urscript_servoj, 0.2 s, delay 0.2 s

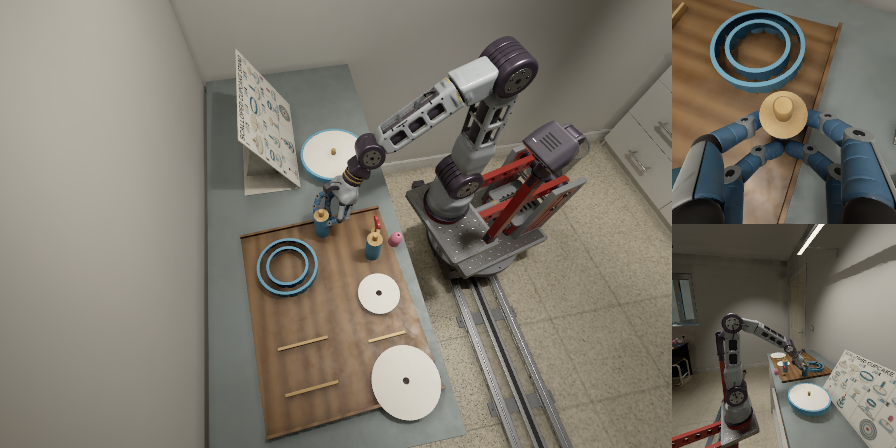R joints 6 -3 127 23 24 55, 814 -10 78, 57 10 -81, 18 -98 1, 38, tips 18 -27 146, 18 27 146, -18 8 140, -18 -8 140. Torso joints 207. Base. Camera 1014 509 1001, -20 -46 -87, -91 42 -1
servoj([0.1018, -0.0605, 2.2080, 0.4016, 0.4198, 0.9649])
rq_move(178)
set_thumb([0.018, -0.027, 0.146])
set_index([0.018, 0.027, 0.146])
set_middle([-0.018, 0.008, 0.140])
set_ring([-0.018, -0.008, 0.140])
set_torso([0.207])
set_base([0.000, 0.000, 0.0000])

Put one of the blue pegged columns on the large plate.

servoj([0.1018, -0.0811, 2.1746, 0.3601, 0.4696, 1.0110])
rq_move(206)
set_thumb([0.018, -0.019, 0.145])
set_index([0.018, 0.016, 0.144])
set_middle([-0.018, 0.017, 0.144])
set_ring([-0.018, -0.017, 0.144])
